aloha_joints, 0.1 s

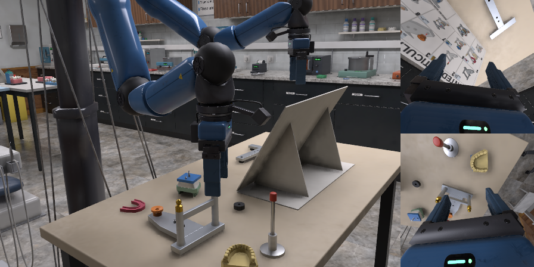R joints 49 18 95 0 -113 139, 377 -561 168, -1 0 -100, -15 -99 0, 82. L joints -25 49 66 0 -115 25, 625 -40 300, 0 0 -100, 0 100 0, 94. Torso joints 830. Base. Camera 395 -1234 439, -7 97 -25, 100 6 -4
[-0.438, 0.852, 1.155, 0.000, -2.008, 0.437, 1.00, 0.858, 0.314, 1.663, -0.006, -1.976, 2.431, 0.87, 0.830, 0.000, 0.000, 0.000]

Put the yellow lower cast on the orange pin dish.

[-0.438, 0.853, 1.155, 0.000, -2.008, 0.437, 1.00, 0.858, 0.316, 1.657, -0.006, -1.973, 2.431, 0.87, 0.830, 0.000, 0.000, 0.000]
